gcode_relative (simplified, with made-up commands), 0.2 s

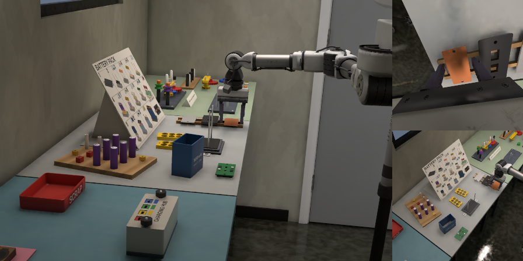R 612 -488 24, 0 0 -100, 99 -10 0, 65. Base. Camera 729 1499 548, 1 -96 -28, -100 -2 4

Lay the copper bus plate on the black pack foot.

G91 G1 X-0.2 Y0.1 Z-0.4 A0.0 B0.0 C0.0 S40.6
